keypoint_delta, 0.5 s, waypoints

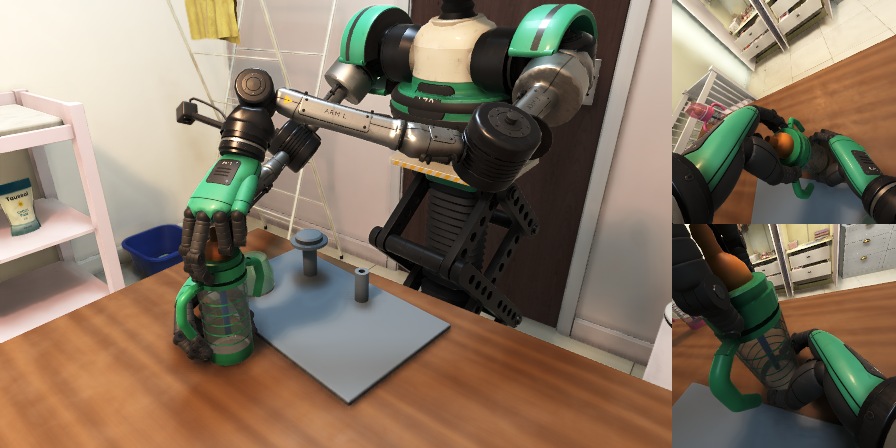R -162 439 553, 54 62 -57, -72 0 -69, 59, tips 16 9 124, 24 83 125, 6 83 125, -10 43 56, -22 42 51. L -159 306 550, -1 100 1, 35 -1 94, 61, tips 16 -8 125, 24 -84 126, 6 -84 125, -10 -40 64, -21 -39 57. Base. Camera 461, 0 42 91, 100 1 0

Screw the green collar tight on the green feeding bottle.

R500500500490500489512500510t503538491i498482497m500482497r500500500l501500501 L502499500537501432463499573t499479498i499512499m500512498r500500496l501499496 B500500500
